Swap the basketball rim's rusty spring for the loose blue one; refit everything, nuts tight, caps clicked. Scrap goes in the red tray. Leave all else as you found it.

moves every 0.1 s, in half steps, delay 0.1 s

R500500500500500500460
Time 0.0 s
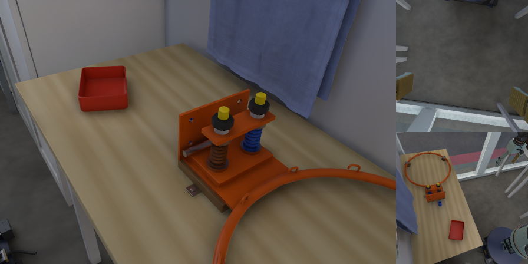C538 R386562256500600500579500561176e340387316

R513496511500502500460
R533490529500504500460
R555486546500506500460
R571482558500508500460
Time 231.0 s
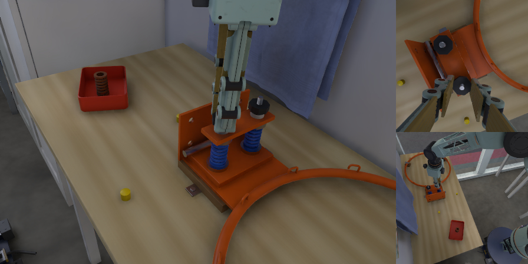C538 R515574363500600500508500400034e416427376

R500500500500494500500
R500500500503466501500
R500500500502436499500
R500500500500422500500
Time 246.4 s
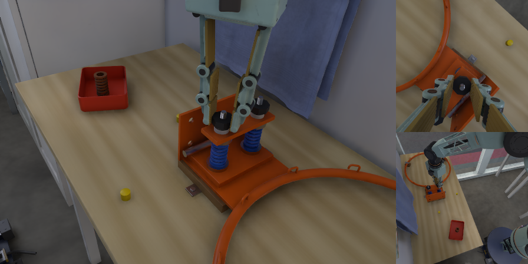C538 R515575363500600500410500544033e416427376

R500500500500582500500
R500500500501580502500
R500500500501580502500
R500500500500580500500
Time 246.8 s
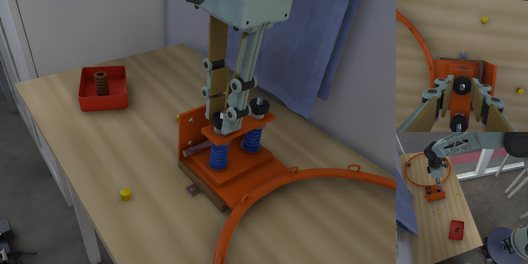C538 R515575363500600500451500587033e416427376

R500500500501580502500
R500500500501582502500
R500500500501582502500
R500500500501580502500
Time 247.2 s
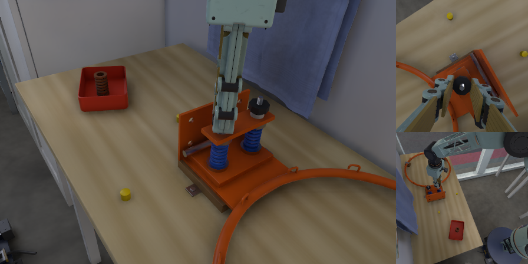C538 R515575363500600500511500599033e416427376

R500500500501580502500
R500500500501580502500
R500500500501580502500
R500500500501580502500
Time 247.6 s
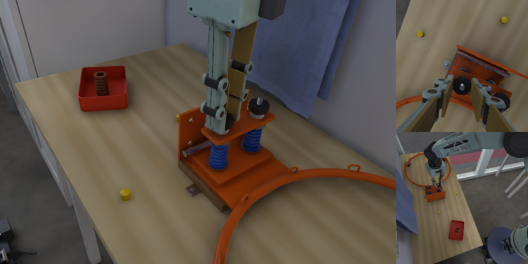C538 R515575363500600500566500576033e416427376

R500500500501580502500
R500500500501580502500
R500500500501580502500
R500500500500580500500
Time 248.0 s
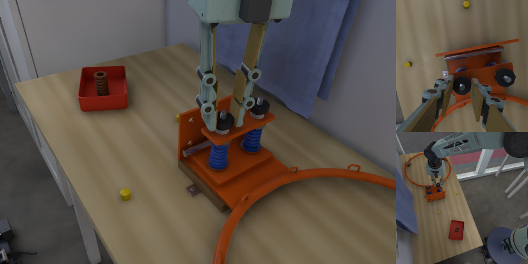C538 R515575363500600500597500524033e416427376

R500500500500582500500
R500500500500582500500
R500500500500580500500
R500500500500580500500
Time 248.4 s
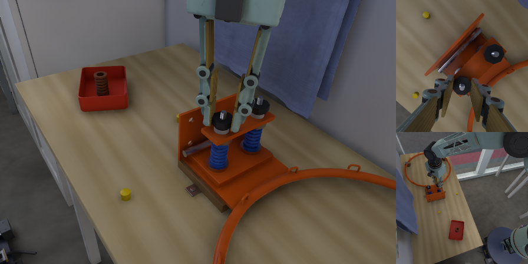C538 R515575363500600500593500464033e416427376

R500500500500580500500
R500500500500582500500
R500500500500582500500
R500500500500580500500
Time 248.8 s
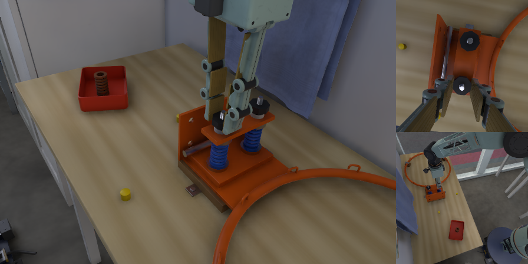C538 R515575363500600500556500417033e416428376

R500500500500574500500
R500500500500546500500
R500500500500516500500
hold
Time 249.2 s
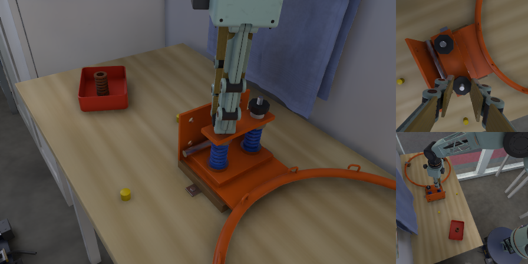C538 R515575363500600500509500400033e416428376

hold
R500500500500500500514
hold
hold
hold
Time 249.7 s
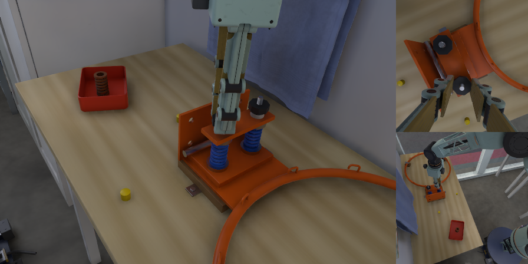C538 R515575363500600500508500400041e416428376

hold
hold
R500500500500482500500
R500500500500450500500
R500500500500426500500
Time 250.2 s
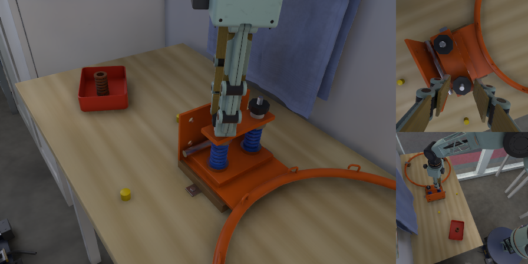C538 R515575363500600500513500401048e416428376

R500500500500418500500
R500500500500420500500
R500500500500420500500
R500500500500418500500
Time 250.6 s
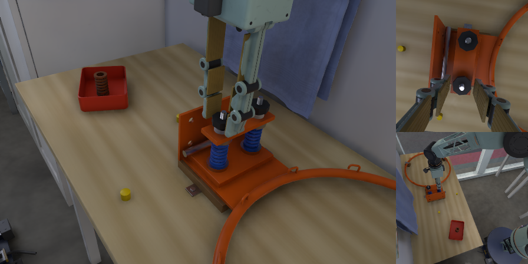C538 R515575363500600500565500424048e416428376

R500500500500420500500
R500500500500420500500
R500500500501420502500
R500500500501420502500
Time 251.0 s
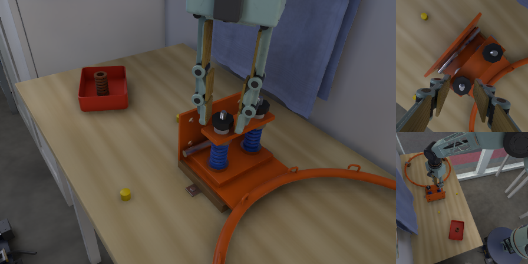C538 R515575363500600500597500475048e416427376

R500500500502420499500
R500500500502420499500
R500500500500420500500
R500502500500420500500
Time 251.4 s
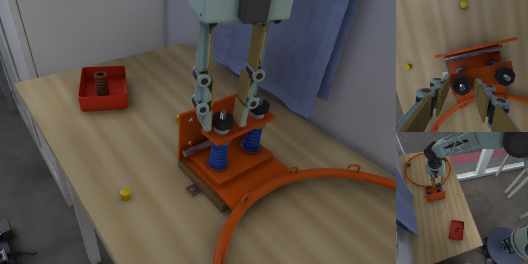C538 R515575363500600501594500535048e416428376

R500500500500420500500
R502498499500420500500
R500500500500418500500
R500500500500420500500
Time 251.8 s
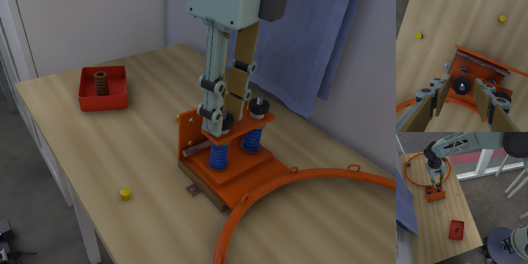C538 R515575363500600500556500583048e416428376

R500500500500420500500
R500500500500420500500
R500500500500420500500
R500500500500420500500
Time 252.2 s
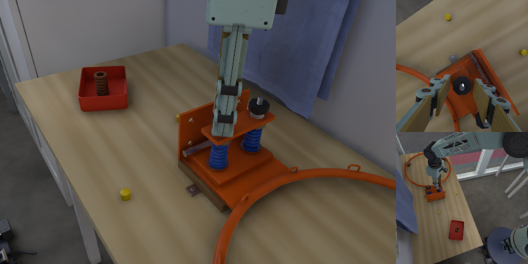C538 R515575363500600500498500600048e416428376

R500500500500420500500
R500500500502420499500
R500500500502420499500
R500500500500420500500
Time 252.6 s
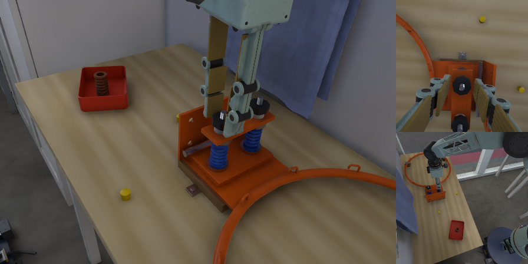C538 R515575363500600500442500581048e416428376

R500500500500418500500
R500500500500420500500
R500500500500420500500
R500500500500420500500
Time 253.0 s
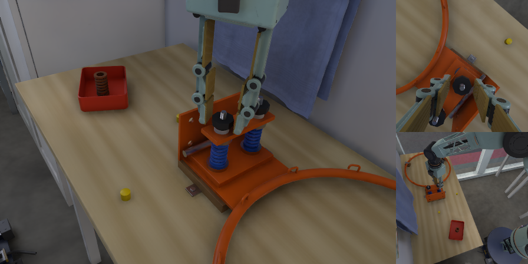C538 R515575363500600500406500533048e416428376

R500500500500420500500
R500500500500420500500
R500500500502420499500
R500500500502420499500
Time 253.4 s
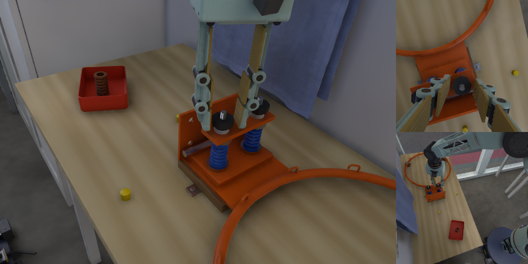C538 R515575363499600500404499473048e416428376

R500500500500420500500
R500500500500438500500
R500500500500470500500
hold
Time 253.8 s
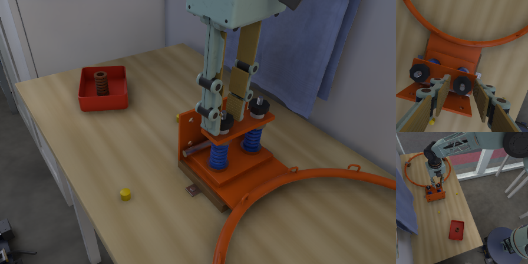C538 R515575364500600500433500426048e416428376

hold
hold
R500500500500500500460
R500500500500500500460
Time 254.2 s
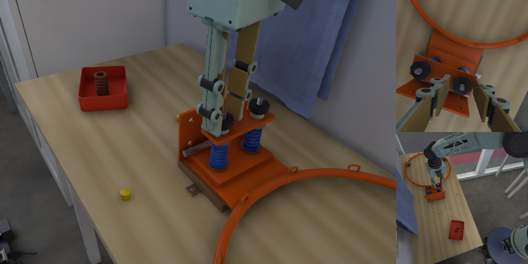C538 R515575363500600500435500424048e416428376

R500500500500500500460
R500500500500500500465
hold
hold
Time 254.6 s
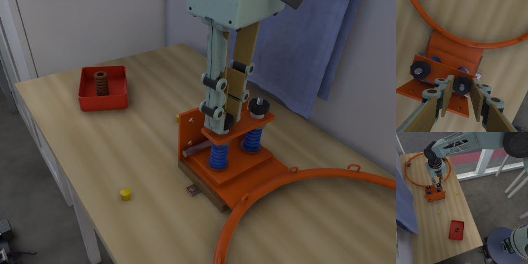C538 R515575363500600500435500424034e416428376

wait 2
R500500500500518500500
R500500500500552500500
R500500500500574500500
R500500500500580500500
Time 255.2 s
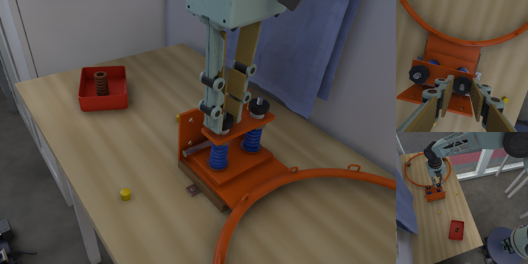C538 R515575363500600500423500436033e416428376

R500500500500580500500
R500500500500580500500
R500500500500580500500
R500500500498580501500
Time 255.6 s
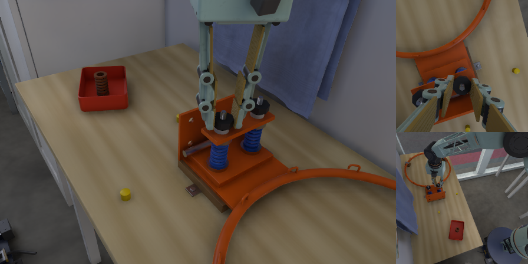C538 R515575363500600501400500491033e416428376

R500500500498580501500
R500500500500580500500
R500500500498580501500
R500500500498580501500
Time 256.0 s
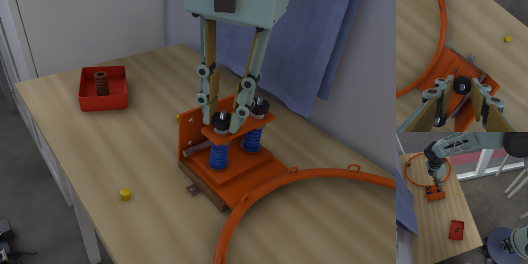C538 R515575363500600500413500550033e416427376

R500500500500580500500
R500500500499580503500
R500500500499580503500
R500500500501580502500
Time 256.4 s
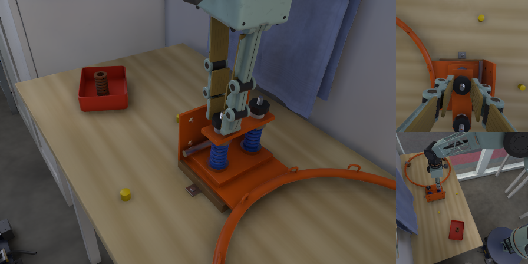C538 R515575363500600500457500590033e416427376

R500500500501580502500
R500500500501580502500
R500500500501580502500
R500500500501580502500
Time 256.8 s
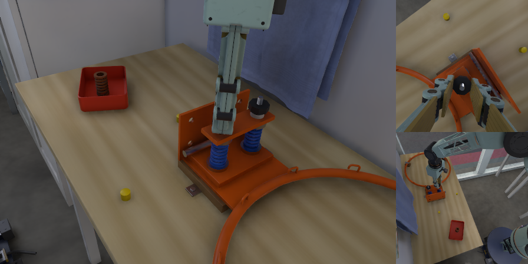C538 R515575363501600500517500599033e416427376

R500500500501580502500
R500500500501580502500
R500500500501580502500
R500500500501580502500
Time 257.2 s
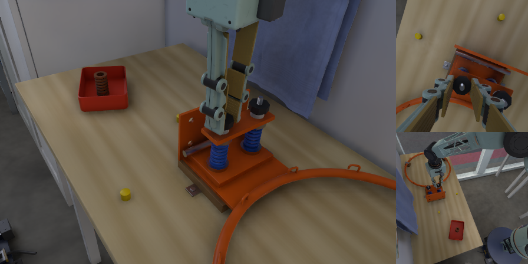C538 R515575363500600500570500572033e416427376

R500500500501580502500
R500500500501580502500
R500500500501580502500
R500500500501580502500
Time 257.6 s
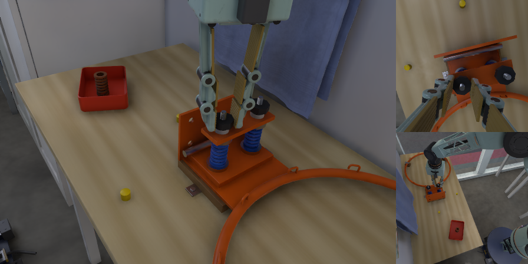C538 R515575363500600500598500519033e416428376

R500500500503580501500
R500500500502578499500
R500500500502566499500
R500500500502554499500
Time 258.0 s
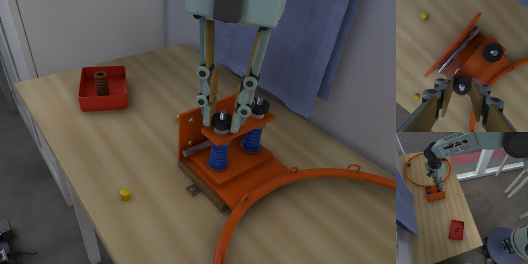C538 R515575363500600499592500461033e416428376

R500500500502550499500
R500500500502546499500
R500500500502536499500
R500500500502526499500
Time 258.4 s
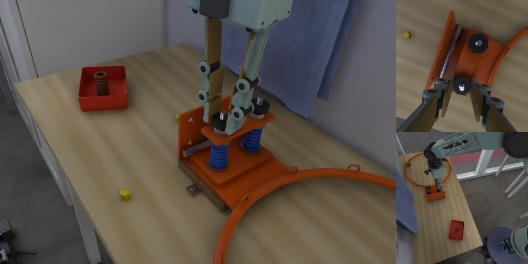C538 R515575363500600499574500432033e416428376

R500500500500498500500
hold
hold
hold
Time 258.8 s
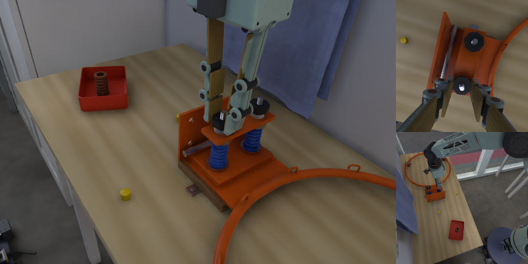C538 R515575363500600499569500428033e416428376

hold
R500500500500496500514
hold
hold
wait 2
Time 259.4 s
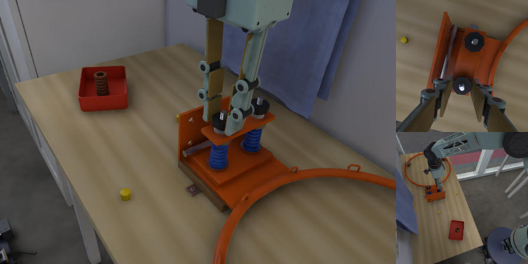C538 R515575363500600499570500429044e416428376

R500500500502498499500
hold
hold
hold
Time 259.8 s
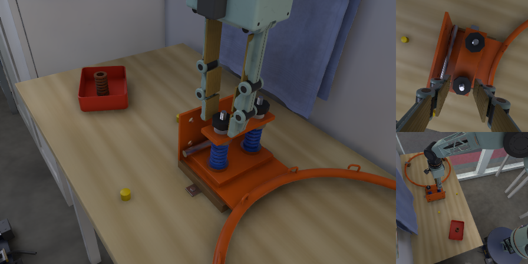C538 R515575363500600500571500429048e416428376

R500474500500500500485
R497452499
R489450497
R474472492
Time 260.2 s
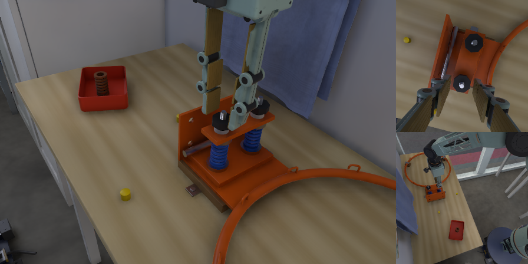C538 R515570363500600500571500429040e414425376

R445490482499500503500
R419500474
R405516470
R402530468
